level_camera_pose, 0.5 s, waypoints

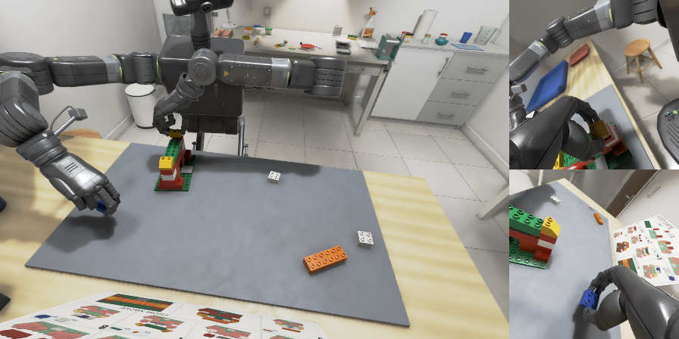R -330 453 356, 0 100 0, 92 0 -40, 27, tips 16 26 124, 24 68 125, 6 68 125, -10 43 56, -22 42 51. L -216 405 600, 0 100 0, 100 0 3, 27, tips 15 -26 124, 23 -68 125, 6 -68 125, -10 -43 56, -22 -42 51. Base. Camera 525, 4 68 74, 100 -5 0
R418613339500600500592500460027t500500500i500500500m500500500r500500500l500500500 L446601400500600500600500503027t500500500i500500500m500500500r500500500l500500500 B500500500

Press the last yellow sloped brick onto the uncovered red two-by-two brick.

R417613339500600500592500460012t502513497i499493498m500495498l501499500 L446603399500600500600500502012t501485496i499506498m500508497l501501501
